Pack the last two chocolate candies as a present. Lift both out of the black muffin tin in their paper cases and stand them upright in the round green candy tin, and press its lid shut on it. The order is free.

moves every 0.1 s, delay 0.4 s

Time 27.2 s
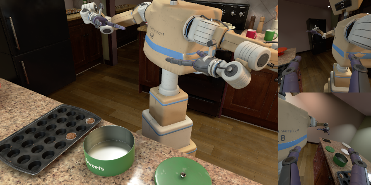C530 R467564531567507427431471434126t500426646i500574647e447584627 L546573451451507587587499549126t500575646i500426647e626568432

R501499502 L501499502
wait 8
L499499501499500501500t500499500i500501500
L493501501494500506500t500488500i500512500
L484505501487500513500
L474510501477501523500t500489500i500511500
L465513500469503532500t500493500i500511500
L461515500464505536500t500494500i500511500
L461515500462507538500t500495500i500511500
L464514500461509537500t500494500i500511500
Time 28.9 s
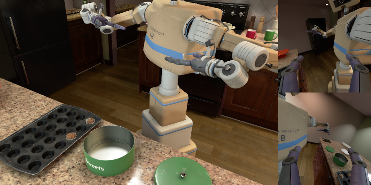C530 R467564531567507427431471434126t500426646i500574647e447584627 L542575451450510586587511549113t500565646i500435647e624568431

L465513500460511536500t500493499i500511496
L466512501460514534500t500493500i500511493
L467512501459516533500t500492500i500512487
L467512501459519533500t500492498i500512487
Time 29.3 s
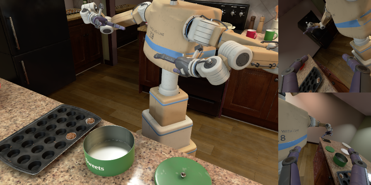C530 R467564531567507427431471434126t500426646i500574647e447584627 L527582450448526581569569523093t500557646i500447647e617564424

L468512500459521531500t500492495i500510490
L468512500459523529500t500492492i500504495
L469512501459525527500t500491489i500502498
L470512501460527525500t500489492i500502499e463487491
